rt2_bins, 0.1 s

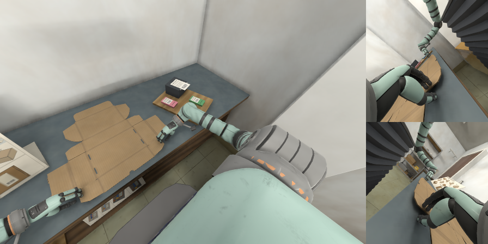R 384 -216 20, 4 42 -91, 9 90 42, 20, tips 13 23 104, 18 56 105, 3 56 105. L 388 189 19, 5 -42 -91, -10 90 -42, 19, tips 13 -24 105, 18 -56 105, 4 -56 105. Base. Camera 100 -53 591, 43 -45 -79, -66 -75 6

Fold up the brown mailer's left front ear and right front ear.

0 127 139 128 128 128 128 192 128 128 128 128 128 128 128 128 128 128 118 128 128 128 128 192 128 128 128 128 128 128 128 128 128 128 128 128
